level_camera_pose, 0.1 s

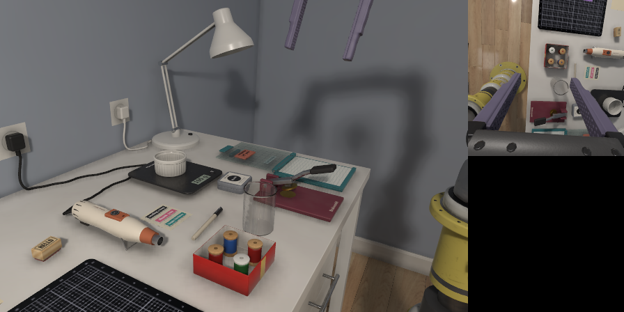R 126 39 545, -22 96 -17, -86 -11 50, 77. Camera 432, 1 37 93, 100 -3 0
R531510386478596483414489550077

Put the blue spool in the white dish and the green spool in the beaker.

R530512386479596483413489548037
